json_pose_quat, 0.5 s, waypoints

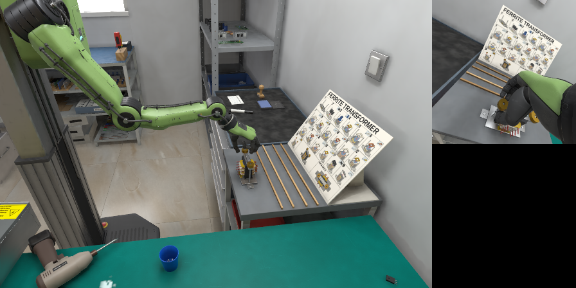R 654 -183 941, 5 9 -100, 98 -20 3, 35, tips 14 22 124, 24 72 125, 7 72 125, -10 40 66. Base. Camera 394 -1006 1519, 15 83 -54, 98 -18 -1
{"arm": {"position": [0.654, -0.183, 0.941], "rotation": [0.019, -0.773, -0.633, -0.046], "gripper": 0.035, "thumb": [0.014, 0.022, 0.124], "index": [0.024, 0.072, 0.125], "middle": [0.007, 0.072, 0.125], "ring": [-0.010, 0.040, 0.066]}, "base": [0.000, 0.000, 0.000]}

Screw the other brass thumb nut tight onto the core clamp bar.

{"arm": {"position": [0.656, -0.183, 0.942], "rotation": [-0.063, -0.649, -0.757, 0.044], "gripper": 0.036, "index": [0.023, 0.072, 0.125]}}
